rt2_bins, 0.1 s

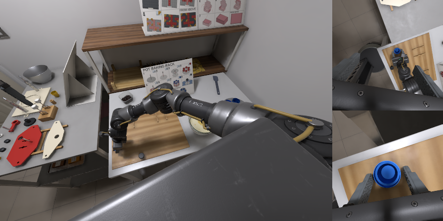R 461 144 796, 9 34 -94, 97 -26 0, 63. L 460 301 1242, 0 0 -100, 72 -69 0, 110. Base. Head -26 54. Camera 116 -31 1511, 53 -25 -81, -43 -90 0

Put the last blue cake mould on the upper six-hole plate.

0 128 128 128 128 128 128 160 128 128 128 128 128 128 0 128 128 128 128 128
